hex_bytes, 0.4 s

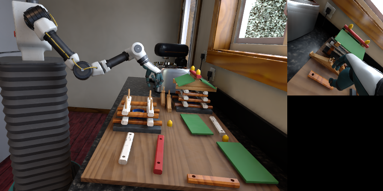R 72 247 1074, 2 100 0, 100 -2 -5, 32, tips 15 23 125, 24 70 126, 6 71 125, -10 40 66, -21 39 59. Base. Camera 366, 2 28 96, 100 -6 0

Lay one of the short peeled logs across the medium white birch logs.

8067929FF7F17FE7E6AA8800800800800800800800800800800800800800800800800800800
